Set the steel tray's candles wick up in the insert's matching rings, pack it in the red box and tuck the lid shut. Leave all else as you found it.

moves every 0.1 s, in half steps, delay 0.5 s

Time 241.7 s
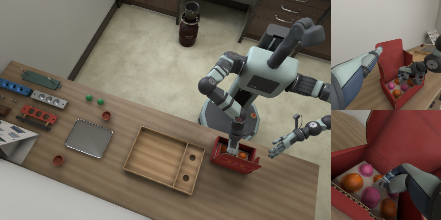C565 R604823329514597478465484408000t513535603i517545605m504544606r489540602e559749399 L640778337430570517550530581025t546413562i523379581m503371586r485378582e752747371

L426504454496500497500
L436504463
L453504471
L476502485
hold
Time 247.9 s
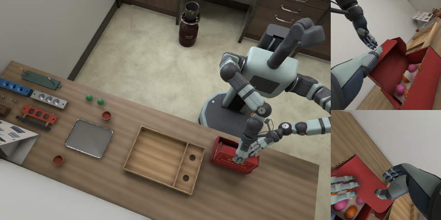C565 R599780320501600503466503406039t512514604i518565605m504565605r489565602e580726403 L623802334446581475565558549025t546413562i523380582m504371586r484380584e729747354

R502510512498500502500 L579448497515490496500r502500503
R508516527494500503500e481504506 L581450487522484499500r502500501
R513522540489500505500t501501501 L571452479532476504500r501502503
R512528544485500506500m500499500 L560458474537470507500e537508537
R512532544479502507500t501502501i500499501 L548464472535470507500e526512520
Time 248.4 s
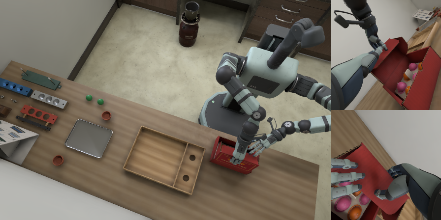C565 R599790321502600503466504406040t512513604i518565605m504565605r489565602e577729402 L630798335449583478565554553025t546413562i523380582m504371586r483378579e738743362

R512536542470502510500t500506499i500497500r500497500 L542470475531474506500e517516510
R513538540464500513500t500513498i500493500m500497500 L531478482526480503500e510512503
R513542540457500516500t501520496i499490498m500495499r500498500e544492488 L522484487520486503500e504508501
R513546538457500516500m500494499r500498500e588482478 L513490492512492502500
R512546534460500515500t501511498i500492499e629488469 L506494497504496501500
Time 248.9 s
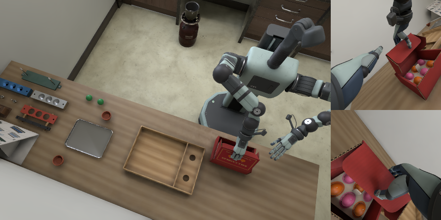C565 R602794328497600494466493406042t513512605i518566605m504566605r489566602e572728405 L648786331449585490551539577025t546413562i523380581m504371586r485378581e753745374

R506540527466502512500t500503500i500495500m500497500e638504468
R505534523475500509500t500499500i500497500m500498500e621520472
R504522517485500504500t500498500i500498500e579522480
Rt500499500m500498500r500501500e538512491
Rt500501500i500498500m500498500
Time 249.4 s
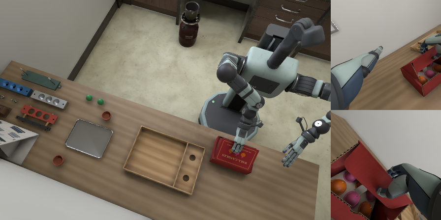C565 R605804336485590460469457415029t512522603i517563605m503564605r489564602e588725401 L655782327446584499538525589025t546413562i523380581m504371586r485378582e755747375

Rt500501500r500501500
Ri500498500
hold
Rt500502500
Rt500502500i500499500m500499500
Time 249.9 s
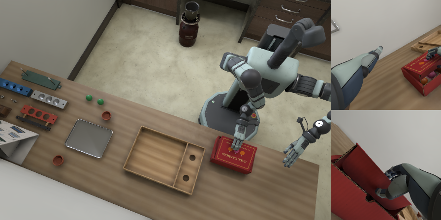C565 R606809339481582446472443423037t512515604i518565605m503565606r489564602e605728397 L655782327446584499538525589025t546413562i523380581m504371586r485378582e754746375

R499500504510500497500t500501500e478484513
R503500506523500493500t500501500i500501500m500501500e456466528
R509502511536498487500t500501500r500501500 L497498504
R512506518545496484500t500501500r500501500
R513512522543496484500t500500499i500499500m500499500r500502500
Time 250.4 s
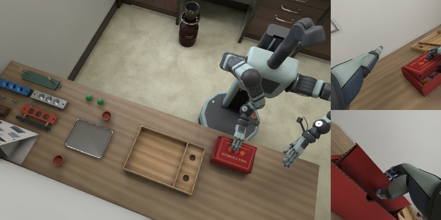C565 R606809339480582446472443423039t512513605i518565606m503566606r489565602e605728397 L655782327447584499538526589025t546413562i523380581m504371586r485378582e754746375

R511516524534498486500t500498500i500502500m500500499r500503500
R507522521521500493500t500494500i500506500m500504499r500507500
R504526515510500497500t500494500m500505499r500507500
R501520508
R499508504
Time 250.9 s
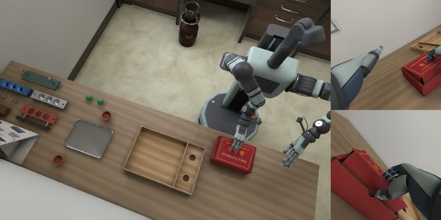C565 R608811342489595471468469411044t512512605i518568606m503569606r489566602e589721405 L655782327447584499538526589025t546413562i523380581m504371586r485378582e754746375

Ri500500499m501500500
Rm501499500
R498498502t500498500i500501499m501500500r500502500
R498476502t500495500i500505500m501504500r500505500
R498448502t500492500i500508500m500508500r500508500
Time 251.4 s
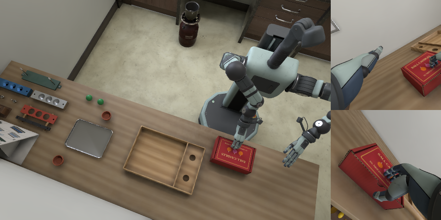C565 R610816346494598484467482407055t512506604i517573606m503575605r489573602e587722404 L655782327446584499538526589025t546413562i523380581m504371586r485378582e755747375

R493424505t500489500i500509501m500510500r500509500
R484414512t501489499i500510499m499510500r501508500
R467414524t501492499i500507499r500508500
R447420535r500506500
R434430543
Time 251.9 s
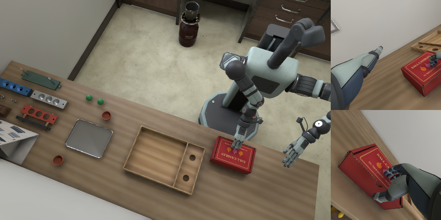C565 R610811346494598484467483407065t512501604i518578605m504579605r489579602e586720407 L655782326447584499538525589025t546413562i523380581m504371586r485378582e754746375

R429438545e418502582
R440450538e421518560
R458466529500500500500e439522536
R478482515e465514517
R493492505
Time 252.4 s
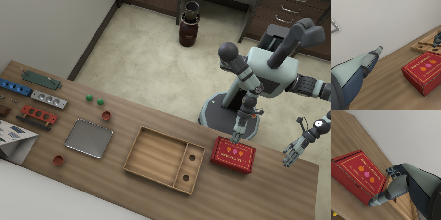C565 R601792351494598484467482407081t513490603i518589604m503589605r489590602e577713423 L655782327446584499538526589025t546413562i523380581m504371586r485378582e754746375

R500498502
hold
hold
hold
hold
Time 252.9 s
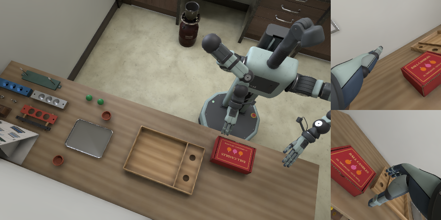C565 R590782359494598484467483407081t513490603i518589604m503589605r489590602e561716437 L655782327447585499538526589025t546413562i523380581m504371586r485378582e754747375

hold
hold
hold
hold
hold
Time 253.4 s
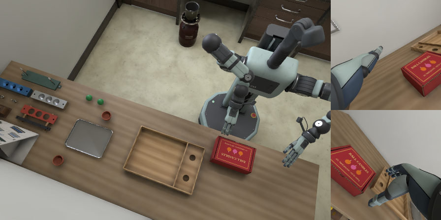C565 R590782358494598484467483407081t513490603i518589604m503589605r489590602e561716437 L655782327447584499538526589025t546413562i523380581m504371586r485378582e754747375

hold
hold
hold
hold
hold
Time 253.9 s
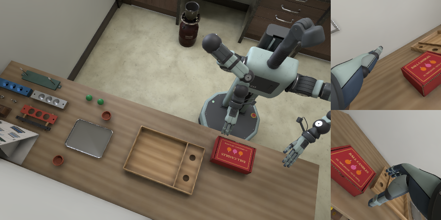C565 R590782358494598484467483407081t513490603i518589604m503589605r489590602e561716437 L655782327447584499538526589025t546413562i523380581m504371586r485378582e754747375

done
